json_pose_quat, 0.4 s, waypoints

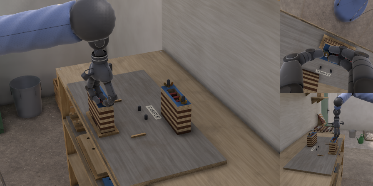R 603 -200 155, 0 0 -100, -33 94 0, 12, tips 0 -19 158, 15 16 159, -15 17 160. Base. Camera 200 -1721 1025, 30 83 -47, 93 -36 -3
{"arm": {"position": [0.603, -0.200, 0.155], "rotation": [0.002, -0.168, 0.986, 0.002], "gripper": 0.012, "thumb": [0.000, -0.019, 0.158], "index": [0.015, 0.016, 0.159], "middle": [-0.015, 0.017, 0.160]}, "base": [0.000, 0.000, 0.000]}

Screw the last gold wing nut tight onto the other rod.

{"arm": {"position": [0.602, -0.197, 0.155], "rotation": [0.004, -0.014, 1.000, 0.000], "gripper": 0.008, "thumb": [0.000, -0.015, 0.157], "middle": [-0.015, 0.015, 0.159]}}
